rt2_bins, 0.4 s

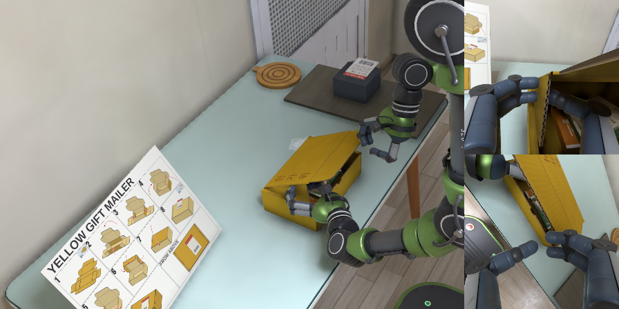R 328 -44 183, 57 12 -81, 77 -42 48, 9, tips 0 -13 129, 12 13 130, -12 13 130. L 461 107 116, 99 -17 0, -17 -99 0, 0, tips 0 5 125, 12 -11 131, -12 -12 132. Base. Camera -109 933 1114, 51 -56 -65, -81 -57 -14

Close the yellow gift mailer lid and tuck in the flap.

0 129 177 129 71 127 170 255 128 133 128 128 123 128 128 123 128 128 128 128 128 128 128 254 128 128 128 128 128 128 128 128 128 128 128 128
